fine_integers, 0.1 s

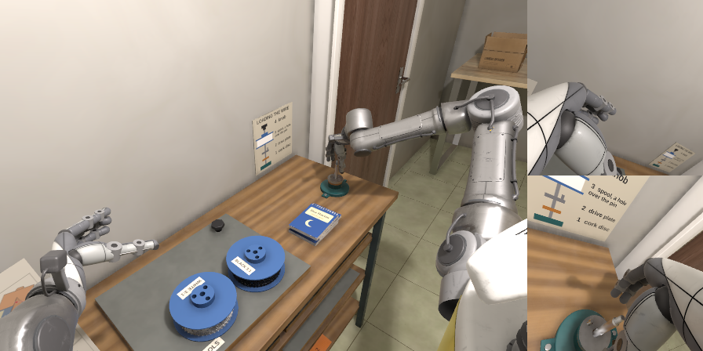R 469 -736 974, 0 0 -100, 60 -80 0, 74, tips 11 6 134, 25 96 136, 7 96 135, -11 44 71. L 645 35 1234, -13 -96 -26, -99 13 0, 104, tips 9 10 133, 25 -112 135, 7 -113 135, -11 -113 131. Base. Camera 244 308 1599, 38 -75 -54, -90 -42 -4
46876,-73557,97363,-29797,-9953,8,7434,1123,593,13440,2538,9646,13563,691,9647,13545,-1068,4387,7096,64511,3477,123392,12872,-14716,9898,10370,877,990,13309,2491,-11246,13485,651,-11254,13532,-1136,-11326,13128,0,0,0

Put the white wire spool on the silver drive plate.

46915,-73546,97384,-29796,-9954,5,7903,1112,336,13434,2535,9864,13557,688,9875,13541,-1067,4386,7054,64497,3461,123407,12860,-14706,9908,10370,877,987,13311,2492,-11248,13484,651,-11252,13532,-1136,-11325,13128,-5,-1,-1
